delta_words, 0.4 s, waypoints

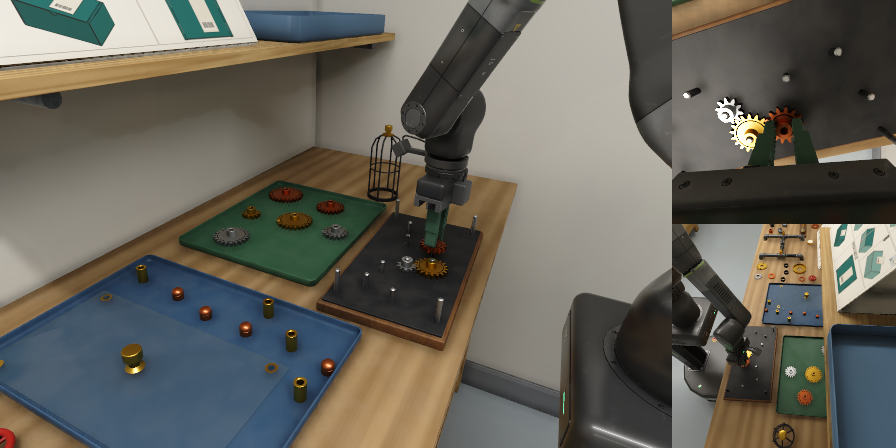R 188 365 681, 0 100 0, 58 0 82, 18. Camera 428, 2 45 89, 100 -4 0

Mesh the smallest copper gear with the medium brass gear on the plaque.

R right 1 down 18 tipaway 0 close 18
